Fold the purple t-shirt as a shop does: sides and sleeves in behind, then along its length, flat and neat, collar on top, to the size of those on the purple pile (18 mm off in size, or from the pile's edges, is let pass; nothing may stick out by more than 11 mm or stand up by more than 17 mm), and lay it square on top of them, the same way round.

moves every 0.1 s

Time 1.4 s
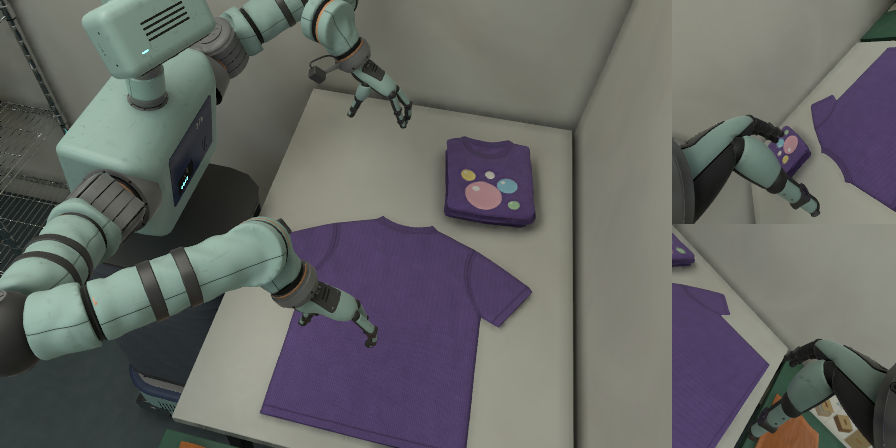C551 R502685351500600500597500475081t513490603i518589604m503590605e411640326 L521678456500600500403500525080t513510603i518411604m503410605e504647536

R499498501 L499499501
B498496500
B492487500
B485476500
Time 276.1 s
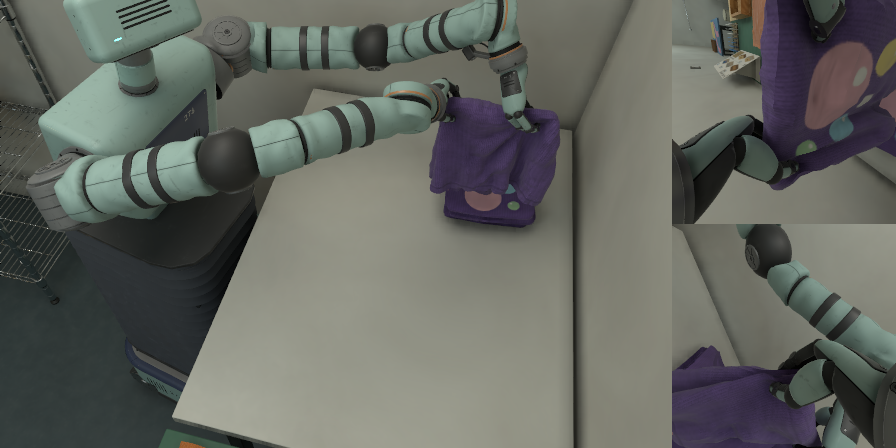C551 R556677457557581516517469594005t514533603i518549604m503552604e463645396 L591675450567574508518474595004t513469604i518452606m504452605e521675507

hold
hold
hold
hold
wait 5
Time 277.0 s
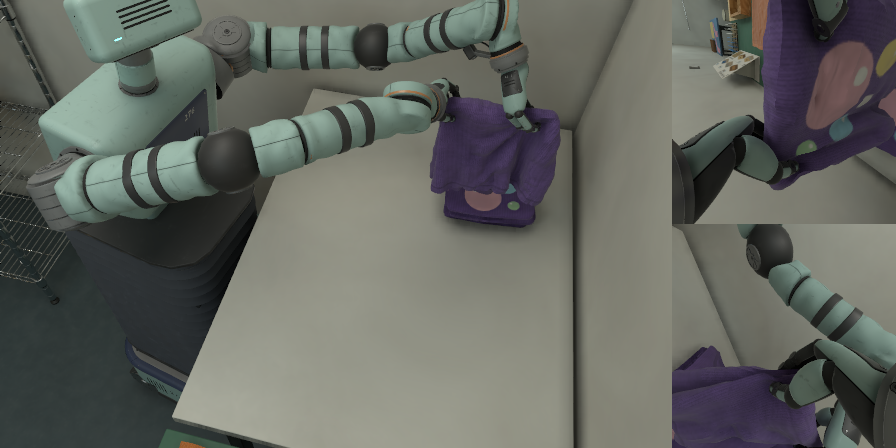C551 R556677457557581516517469594005t514533603i518549604m503552604e463645396 L591675451567574508518474595004t513469604i518452606m504452605e521674507

B497498500
B488492500
R495497499 B475484500
B464476500
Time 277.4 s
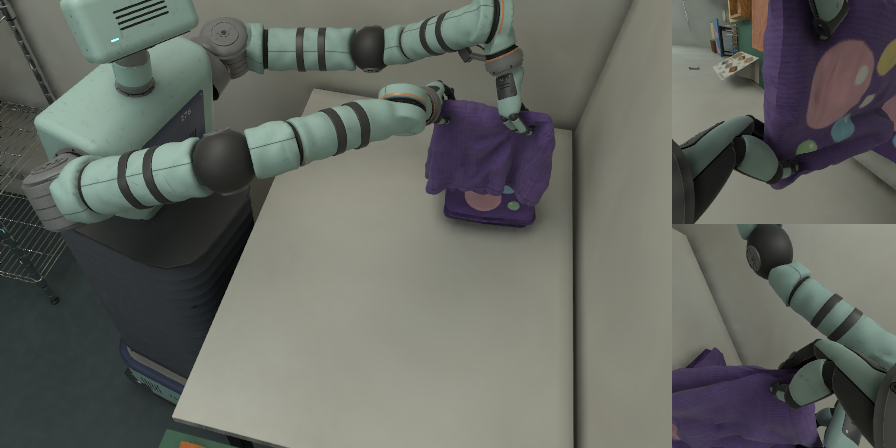C551 R552678457556581516517470594005t514533603i518549604m503552604e456644395 L587677450566574508518474595004t513469604i518452606m504452605e514674506

B457471500
B454469500
B455469500
B460473500
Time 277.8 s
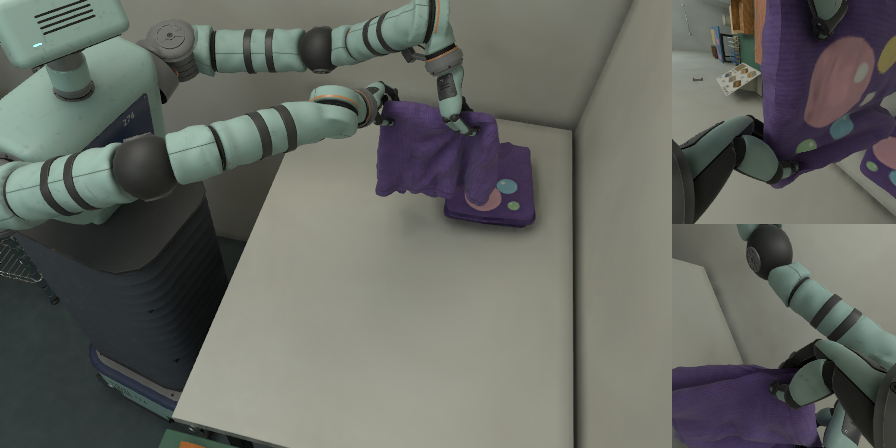C551 R524676453557580516517469594005t514533603i518549604m503552604e433644392 L559674446567573508517474595004t513469604i518452606m504452605e491674503

B469480500
B481488500
hold
hold
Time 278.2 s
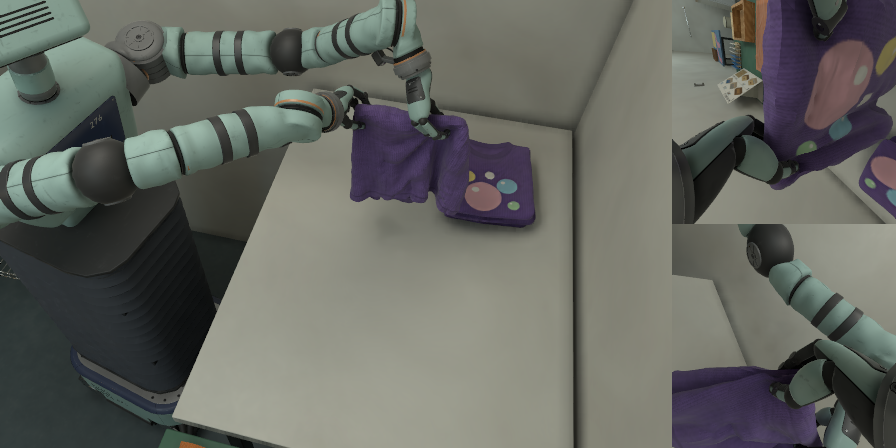C551 R514676451557580516517469594005t514533603i518549604m503552604e423645391 L549674445567574508517474595004t513469604i518452606m504452605e480674501

hold
hold
hold
hold
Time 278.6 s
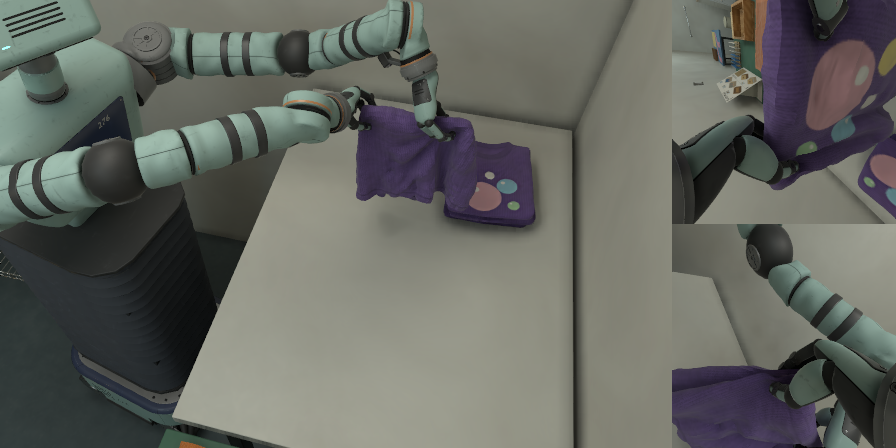C551 R516677452557581516517469594005t514533603i518549604m503552604e422644391 L551675445567574508518474595004t513469604i518452606m504452605e480674502

hold
hold
hold
hold
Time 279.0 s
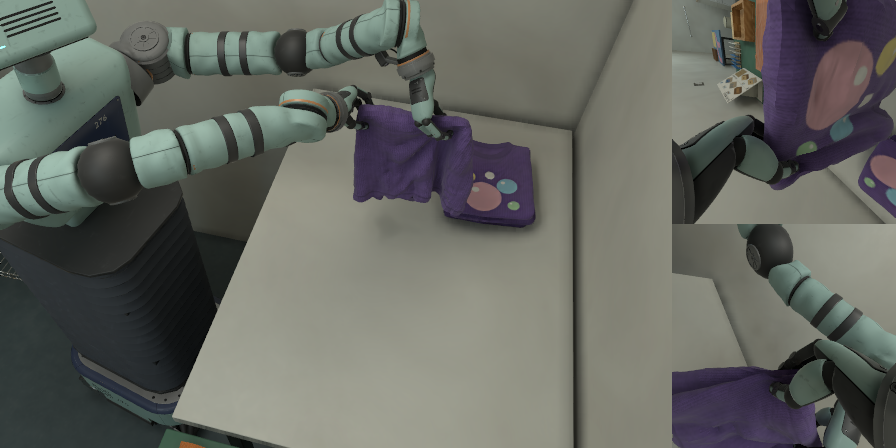C551 R515677452557581516517469594005t514533603i518549604m503552604e422645391 L551675445567574508518474595004t513469604i518452606m504452605e480674501

R492499494 L492498494
R486499488 L487499488
R485499485499500500500 L485499485
R486500485499500501500 L485500485499501501500
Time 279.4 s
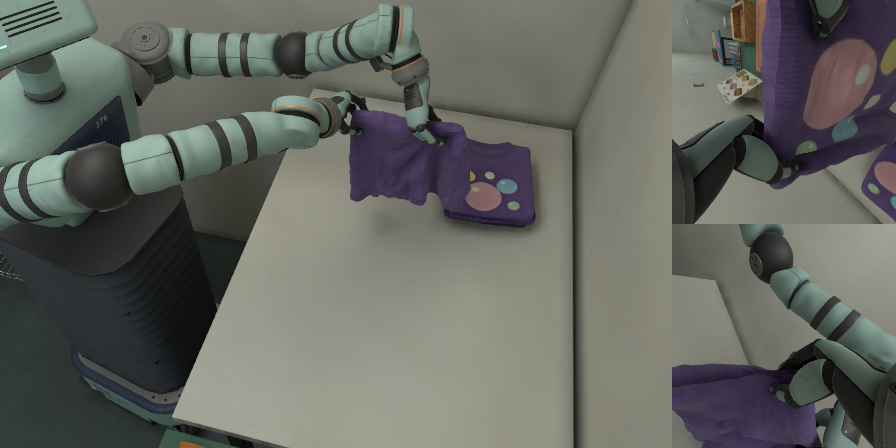C551 R512677448557581515517470594005t514533603i518549604m503552604e420642385 L547676441567574508517474595004t513469604i518452606m504452605e480675501

R486500485 L486501485
R486501485499500501500 L486501485
R485501484499501501500 L485500484499500501500
R484500483 L484500483
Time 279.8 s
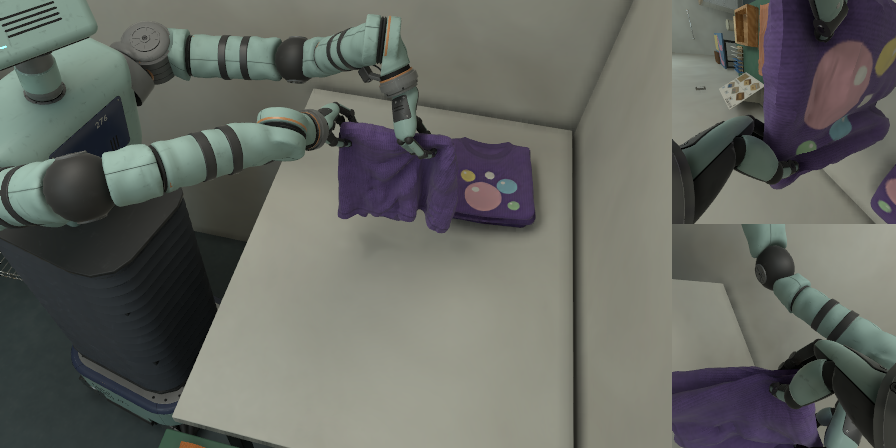C551 R507679441556582514518471594005t514533603i518549604m503552604e416638377 L542677435566575506519475595004t513469604i518452606m504452605e480677499

R484500482499500501500 L484500482
R484501482 L484501481
R484502482499500501500 L484501481499501501500
R484502481 L484501481
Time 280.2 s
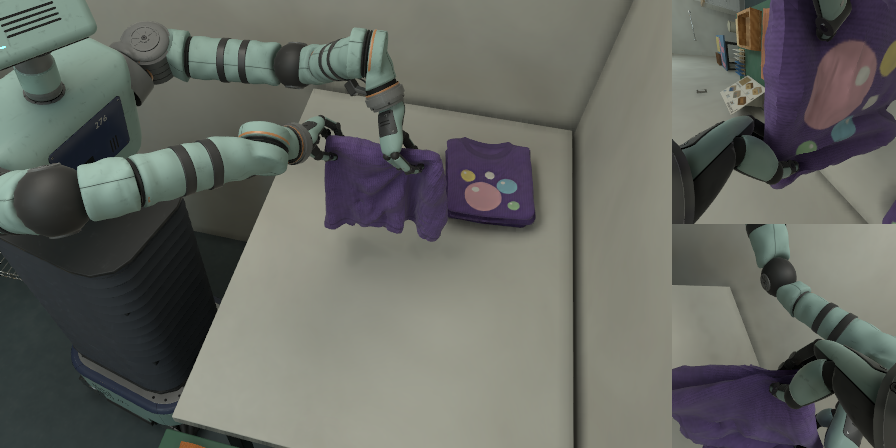C551 R500680433556582513519472594005t514533603i518549604m503552604e411636369 L535678426565575506519476595004t513469604i518452606m504452605e480678495

R484501480499500501500 L484501480
R484502480 L483502479499500501500
R484502480499501501500 L483502479
R484502479 L484502479499501501500
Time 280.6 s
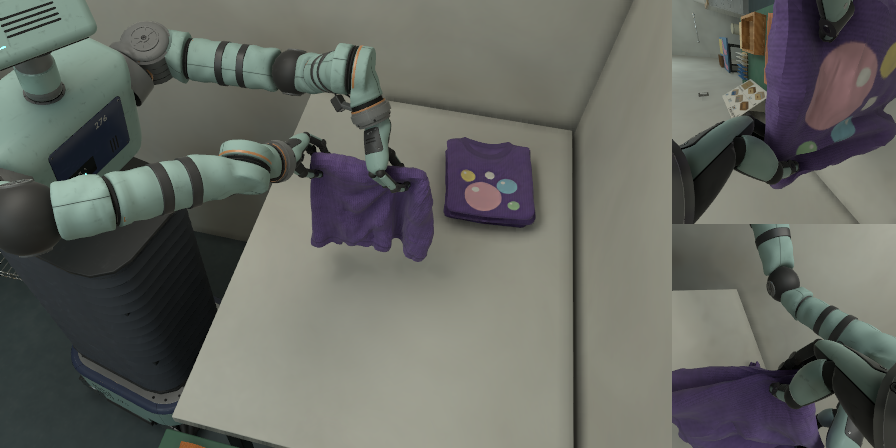C551 R494681424555583512520473594005t514533603i518549604m503552604e405634361 L529680417565576505520478595004t513469604i518452606m504452605e479678490

R484502479499500501500 L484502479
R484503479498500502500 L484502478
R485503478 L484502477499500501500
R485503477499500501500 L484502477499501501500
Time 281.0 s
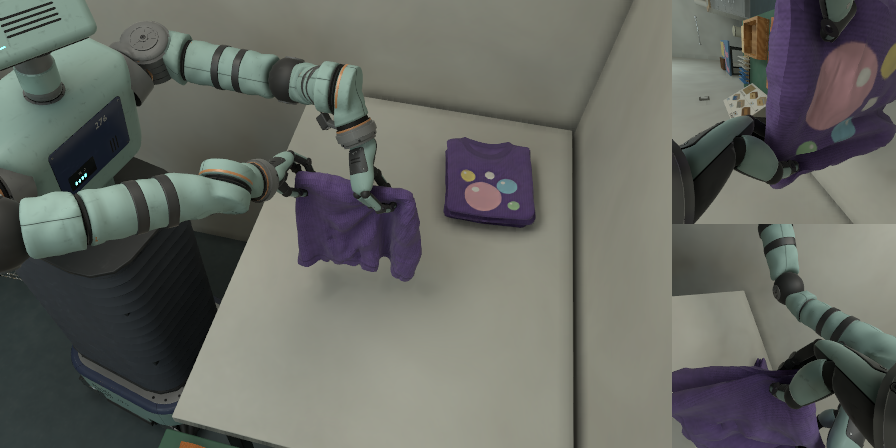C551 R488683415554584510521475595005t514533603i518549604m503552604e399634354 L522681407564577504521479595004t513469604i518452606m504452605e478678484

R484503476499500501500 L484503475499501500500
R484502474498501501500 L484503473498501500500
R483503472 L482503471
R482503471498500501500 L482503470
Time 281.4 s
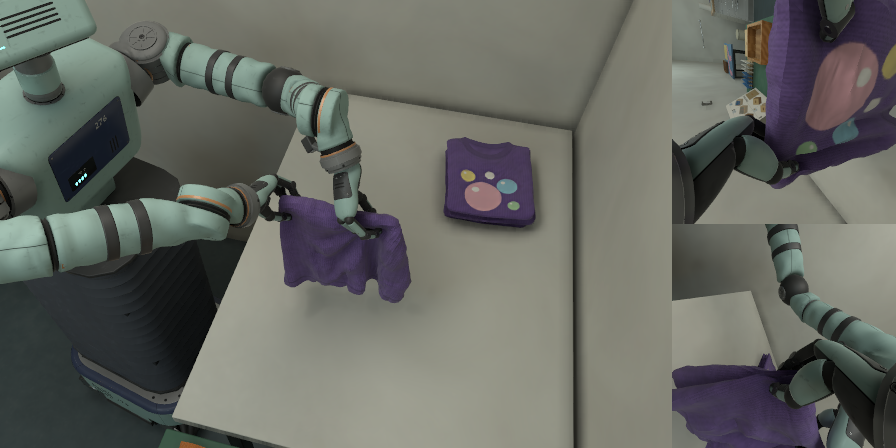C551 R481685403553584508522477595005t514533603i518549604m503552604e390635346 L516683395563577502522480596004t513469604i518452606m504452605e475678476

R482503469498500501500 L482503468498501500500
R483503468498501501500 L482503468
R483504469498501501500 L482503468
R483503470498501500500 L482503469498501500500
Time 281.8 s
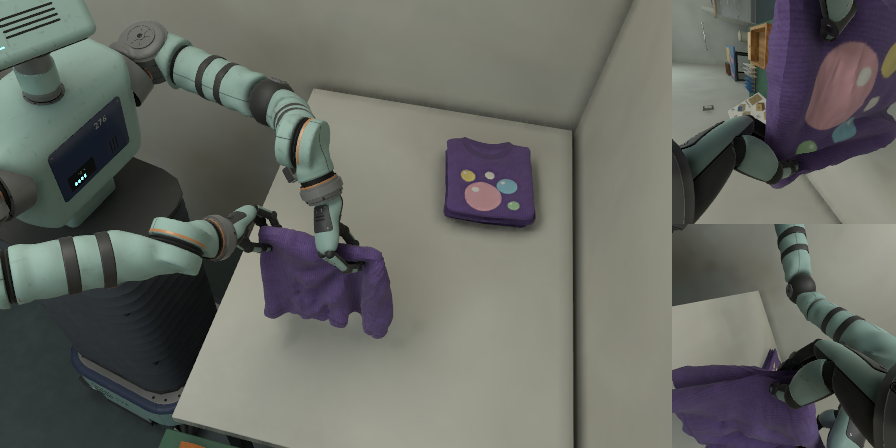C551 R474687388552585505523480595005t514533603i518549604m503552604e381637339 L509685380563577500523481596004t513469604i518452606m504452605e470676465

R484504471498500500500 L483504471
R486504473498500501500 L485504473
R488505476497501501500 L487504476498501500500
R489505479 L488505479
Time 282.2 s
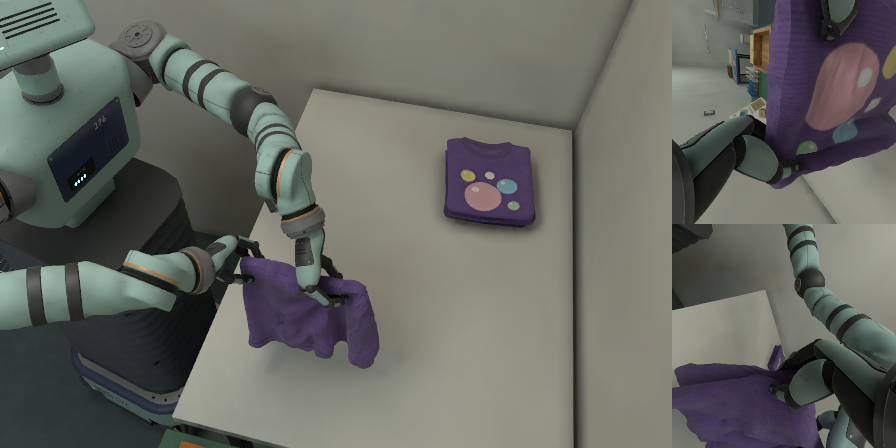C551 R468690375552585503524483596005t514533603i518549604m503552604e372639335 L502688367563578498524483596004t513469604i518452606m504452605e463674455

R491505484498501501500 L490505484498500501500
R493505489498501501500 L492506488498501501500
R496507495497500501500 L495506494498501500500
R498508499496500501500 L498508500498500500500
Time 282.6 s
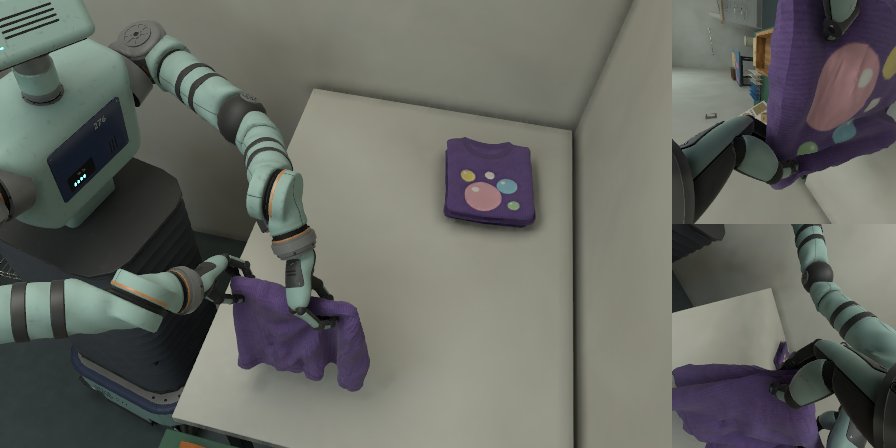C551 R465693369552586500524486596005t514533603i518549604m503552604e369641333 L499691360562578496525486596004t513469604i518452606m504452605e459674450

R500510503496500501500 L500510504497500500500
R500512506496500501500 L501512507497500501500
R501513508496500501500 L500513508497500501500
R501512509496500501500 L500513509
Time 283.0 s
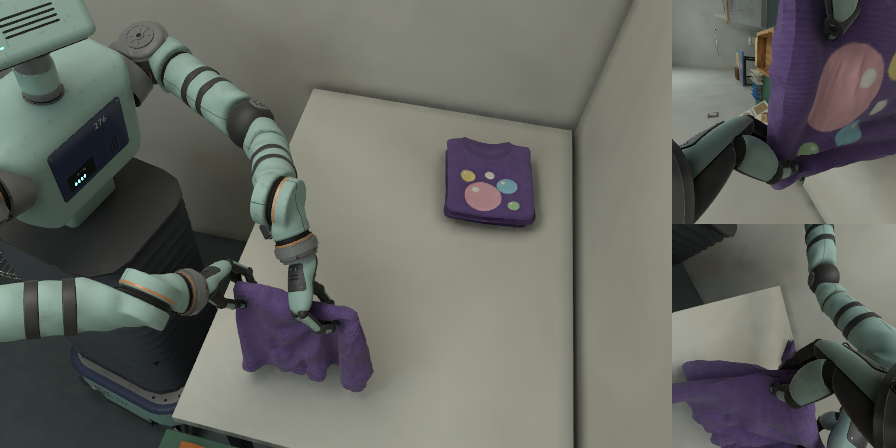C551 R465699371550586495525492597005t514533603i518549604m503552604e372640334 L500697362562578493525490596004t513469604i518452606m504452605e462680454

R501511510495500501500 L501512510498500501500
R501510511495500501500 L502510511497500501500
R502509514495500502500 L502510514497500501500
R503509516495500502500 L503509517498500501500
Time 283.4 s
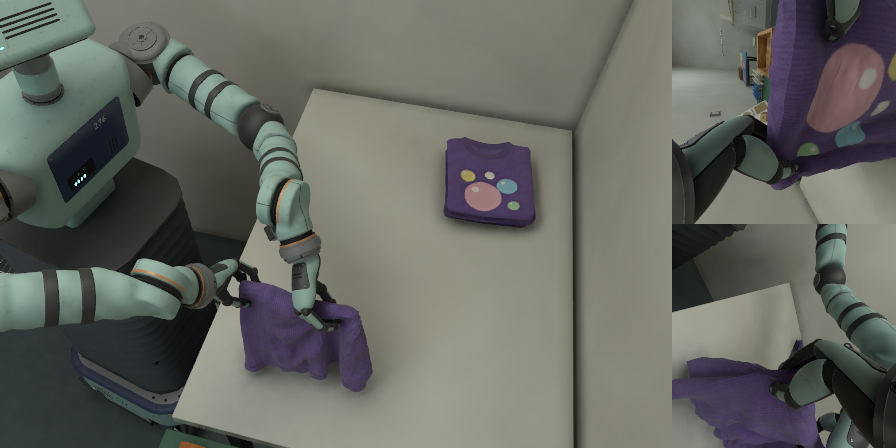C551 R466704375548587489525499597005t514533603i518549604m503552604e377638337 L500703366561579490525493597004t513469604i518452606m504452605e465687460

R504509518496500501500 L504509518498500501500
R504508519496500501500 L504508518497500501500
R503508518496500501500 L504508518
R503508518495500501500 L504508519498500500500
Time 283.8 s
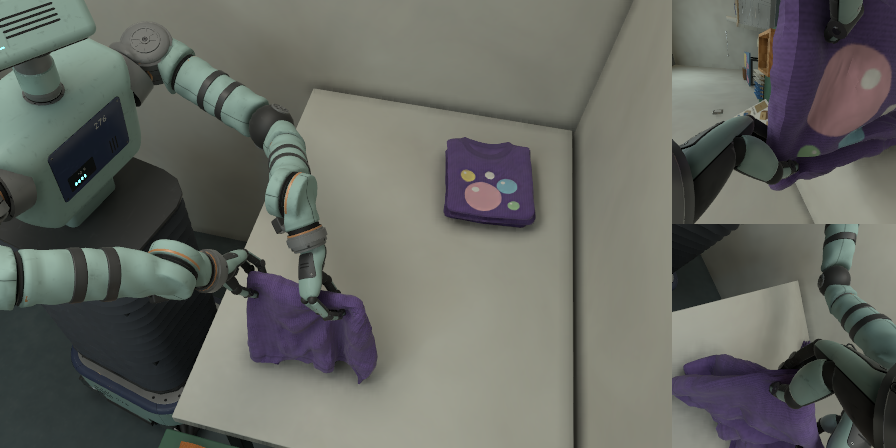C551 R468708381547587484524505597005t514533603i518549604m503552604e384634343 L502707372560579487525497597004t512469604i518452606m504452605e469694468

R504507518495500501500 L503507518498500501500
R503507518496500501500 L503507517498500501500
R503508516497500501500 L503508515498500501500
R503508514497500500500 L503508514499500502500
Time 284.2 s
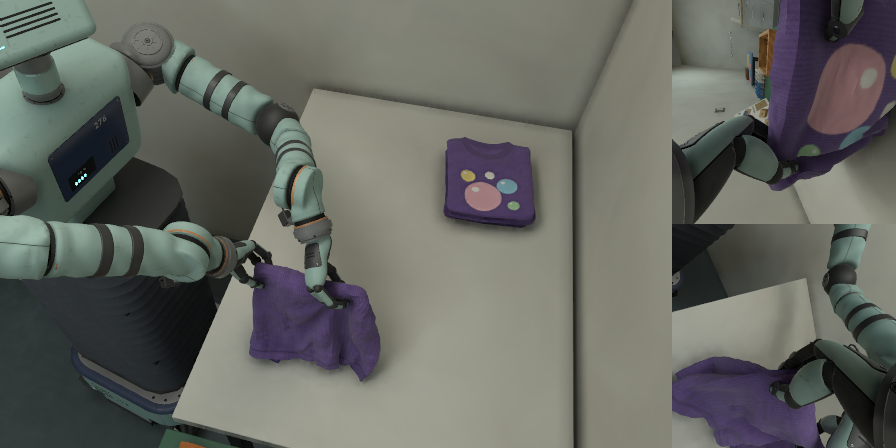C551 R470713389546586478524512596005t514533603i518549604m503552604e391630351 L504711380559579485525500597004t512469604i518452606m504452605e471700475

R502508514496500500500 L503508514499500502500
R502508514496500501500 L503508514499500502500
R502508514497500501500 L502507513
R502508513497500501500 L502507512500500501500
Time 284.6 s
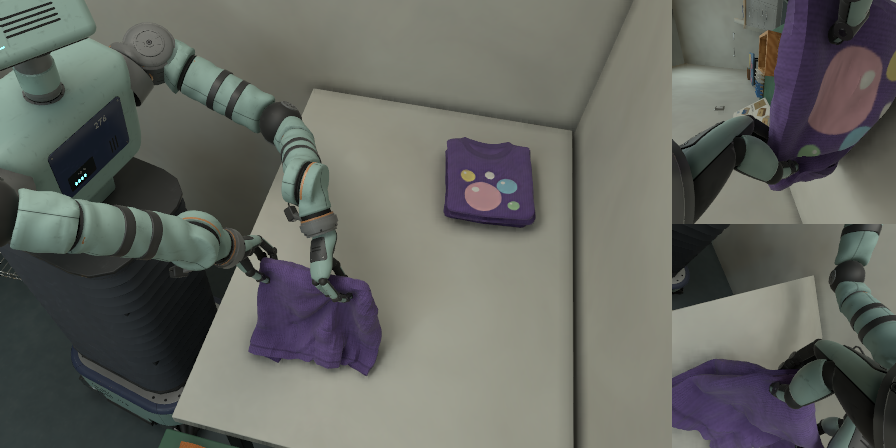C551 R471717394545586474524517596005t514533603i518549604m503552604e398627359 L506716386557580484525502597004t512469604i518452606m504452605e472704481

R502507512497500501500 L502507512500500502500
R502507511497500500500 L502506512499500502500
R502507511497500500500 L502506511
R501506512497500501500 L502507511499500501500
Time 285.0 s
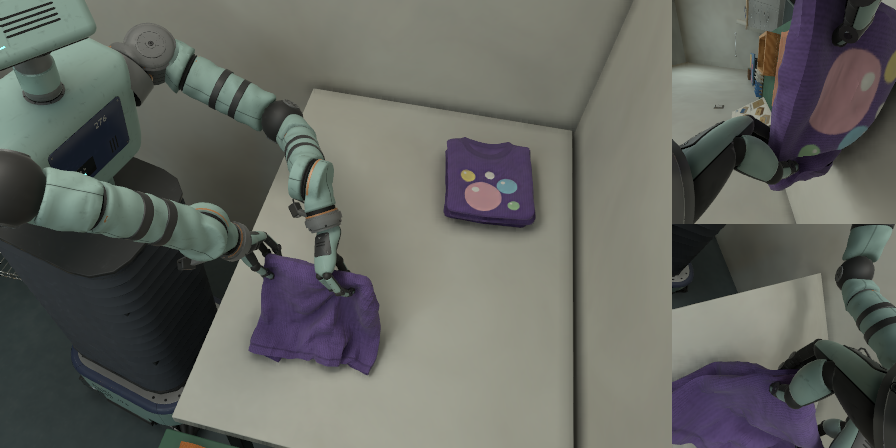C551 R473721399544585470524521595005t514533603i518549604m503552604e403626367 L507719390555582483525503597004t512469604i518452606m504452605e472707486

R501506511 L502506510
R501506510498500500500 L501506510500500502500
R501506509497500500500 L501506509
R501505509 L501505508
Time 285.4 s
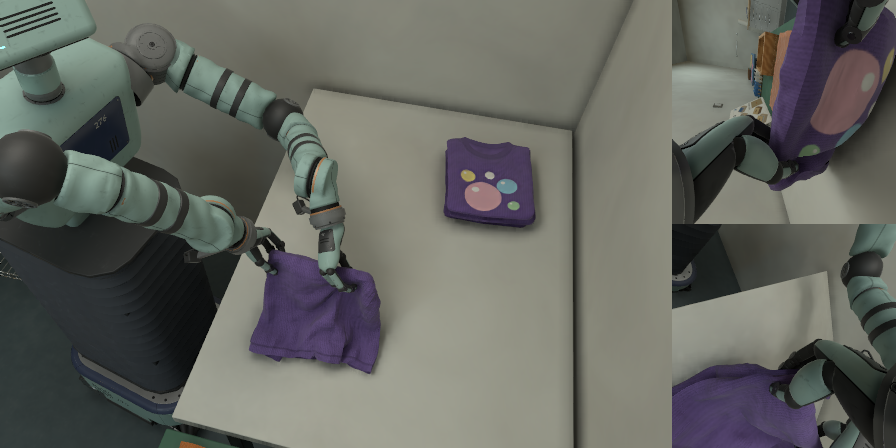C551 R474724403543584467524525594005t514533603i518549604m503552604e407626375 L508723395554583483524504597004t512469604i518452606m504452605e472709490

R500502506499500500500 L500501505499500501500
L499499502
hold
hold
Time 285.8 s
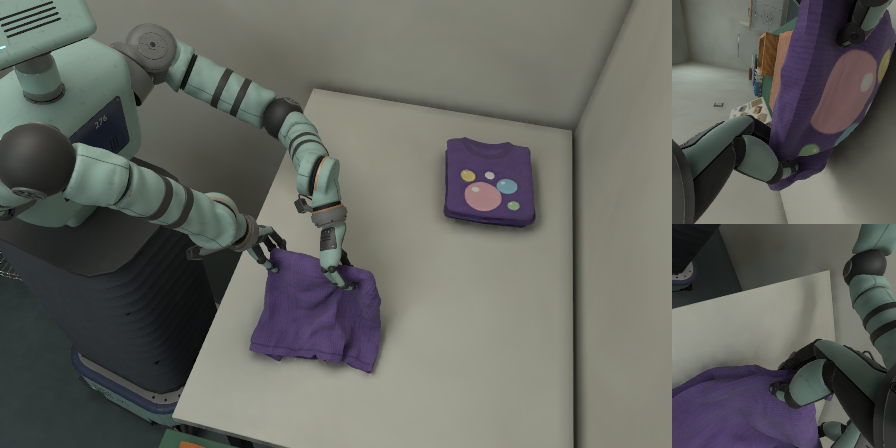C551 R474725405543584466524526594005t514533603i518549604m503552604e408626377 L508724396553583482524505597004t512469604i518452606m504452605e472710492

hold
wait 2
R500499501 L500498501
hold
L499499500
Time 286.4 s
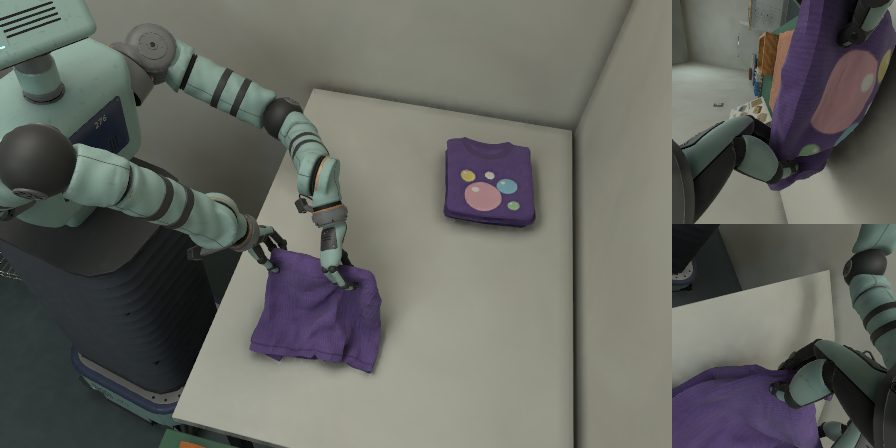C551 R474725405543584466524526594005t514533603i518549604m503552604e408626377 L509724396553583482524505597004t512469604i518452606m504452605e472710492

hold
hold
hold
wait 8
Re501504495
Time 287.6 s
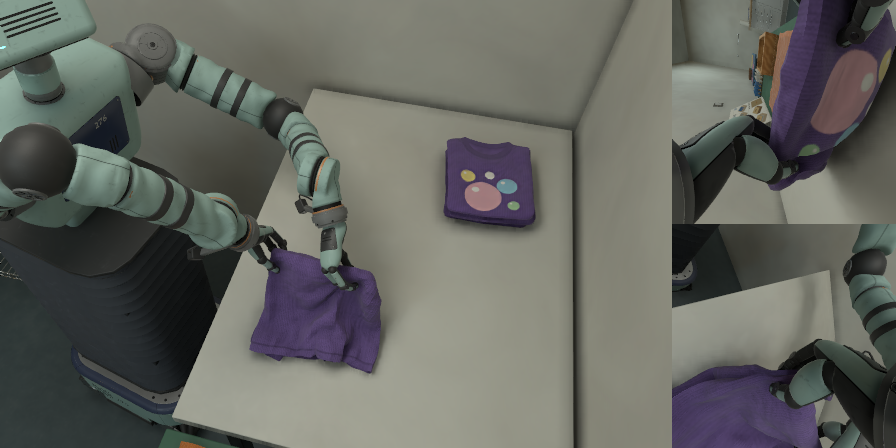C551 R474725405543584466524525594005t514533603i518549604m503552604e408626377 L509724396553583482524505597004t512469604i518452606m504452605e472710491

hold
Re501507489
Re501510484
Re500513479
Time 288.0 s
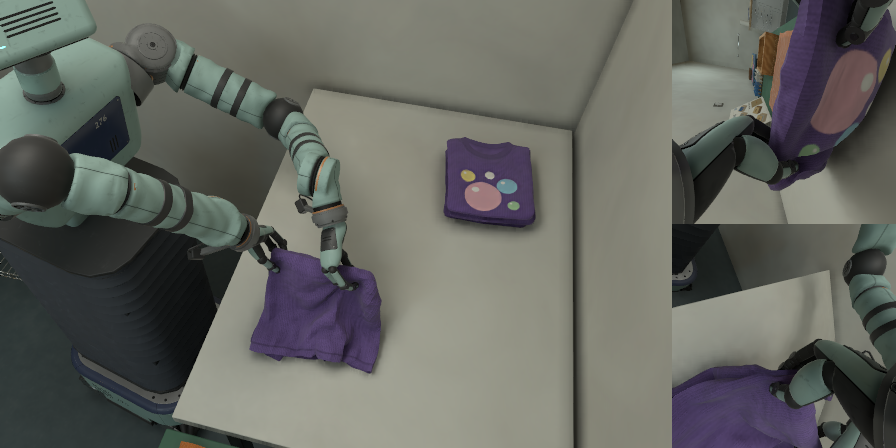C551 R474725405543584466524526594005t514533603i518549604m503552604e408628374 L509724396553583482524505597004t512469604i518452606m504452605e472710492

Re499519471
Re498529461
R498499500e498537459
Re498541463
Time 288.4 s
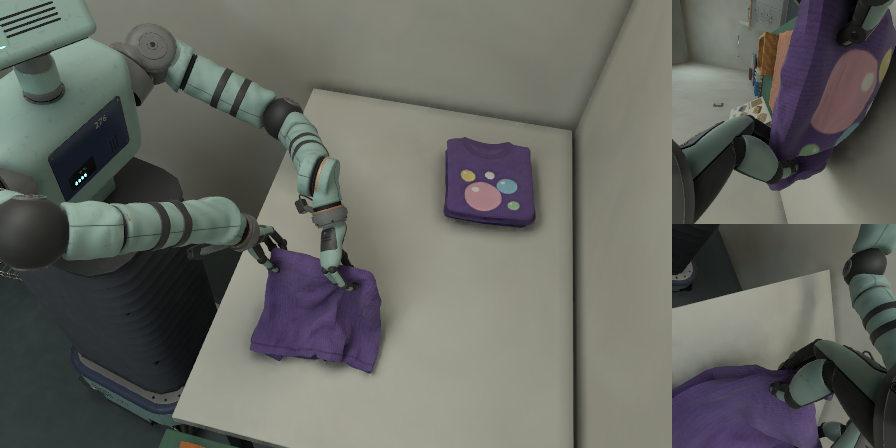C551 R474725405543584466524526594005t514533603i518549604m503552604e407638359 L509724396553583482524505597004t512469604i518452606m504452605e472710492

Re498545467
Re498547473
R499499501e498548478
Re498552482
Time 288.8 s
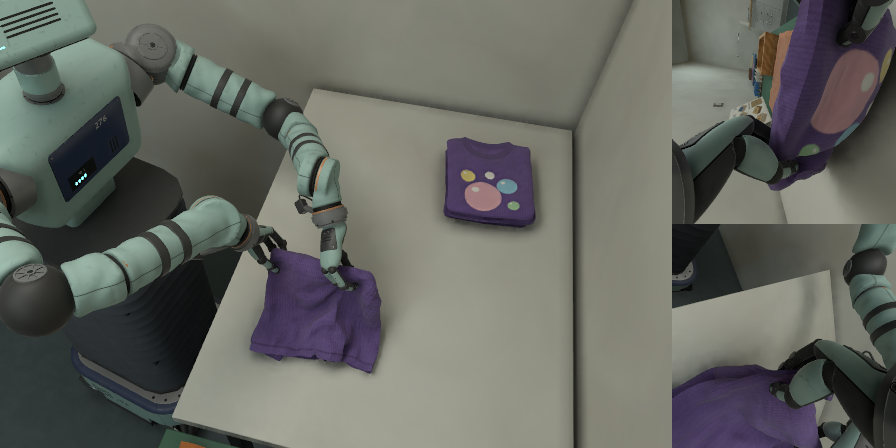C551 R474725405543584466524526594005t514533603i518549604m503552604e405658347 L509724396553583482524505597004t512469604i518452606m504452605e472710492

Re498552488
R499501503499500500500e502537497 L499500503
R500503507498500500500e506516504 L500502506500501500500
R501506510497500501500 L501505510500501501500
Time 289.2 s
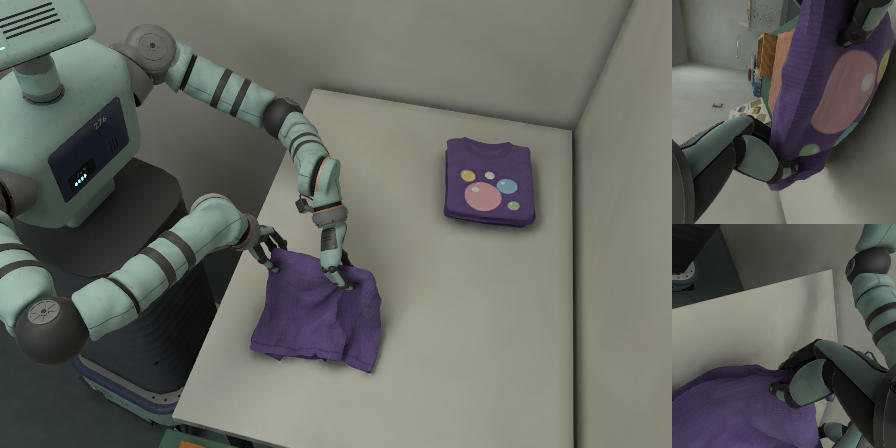C551 R474727406542583464524528593005t514533603i518549604m503552604e406673344 L509725397552583482525505597004t512469604i518452606m504452605e472710493

R502507512496500501500 L502506511500500501500
R502509513496500501500 L503508512501500501500
R502510514496500501500 L502509513501500502500
R502510514496500501500 L502509513
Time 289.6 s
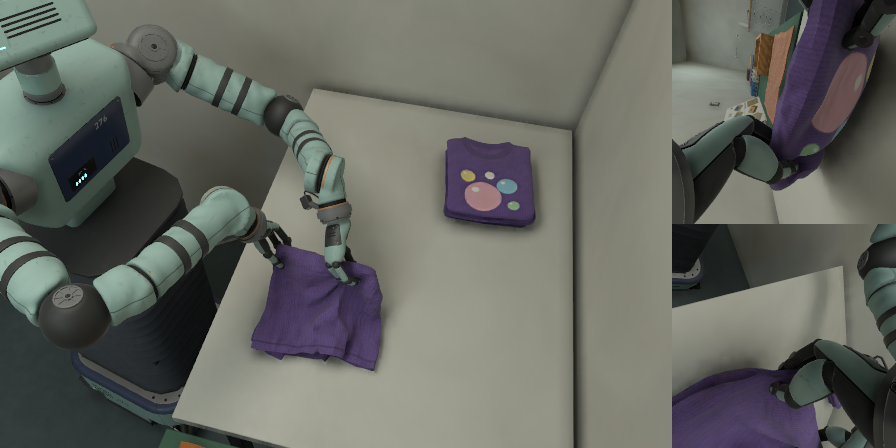C551 R476732411541582459524534591005t514533603i518549604m503552604e411674350 L510729402551585483525505597004t512469604i518452606m504452605e472712497

R502511515496499501500 L503510514500500502500
R503511515496499500500 L503511514
R502511515496500501500 L503511514501501502500
R502511515496500501500 L503511514
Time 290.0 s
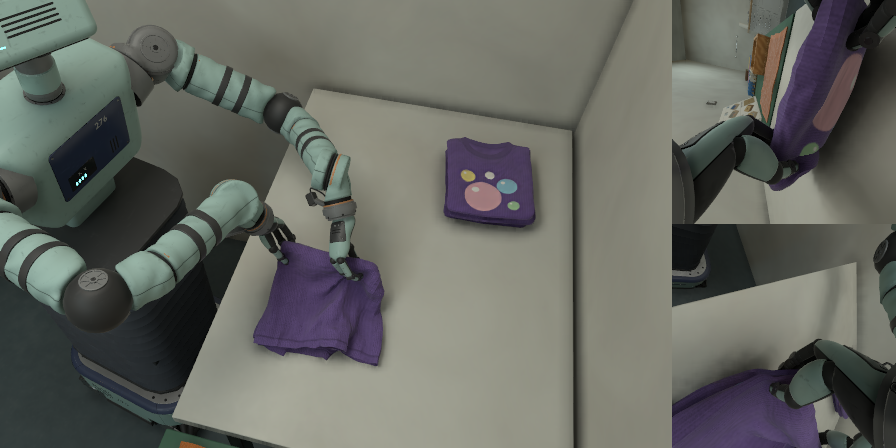C551 R477736417540580455523539589005t514533603i518549604m503552604e416675357 L512734408548586483526505597004t512469604i518452606m504452605e471715502

R502511514496500501500 L502510514
R502511513497500500500 L502510513
R502509512497500500500 L502510512
R501508511 L502509511
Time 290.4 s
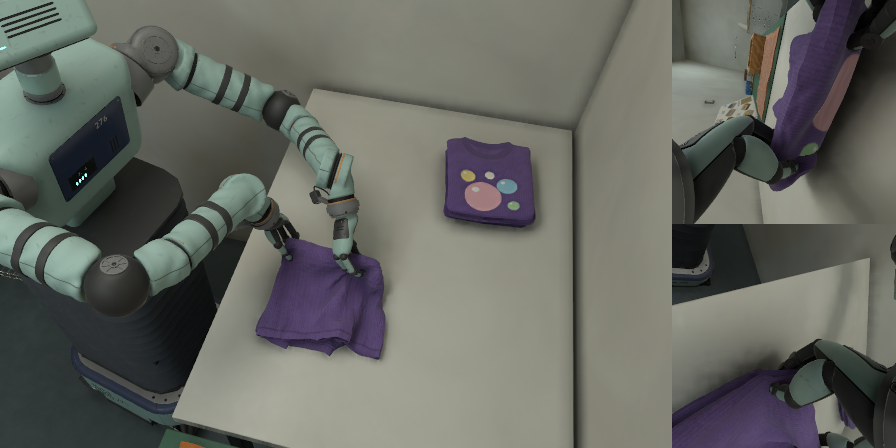C551 R479742423539578451522544587005t514533603i518549604m503552604e421678364 L513740414548586483526505597004t513469604i518452606m504452605e469717507

R501507509498500500500 L502507510
R500505506498500500500 L500504506
hold
L499499500
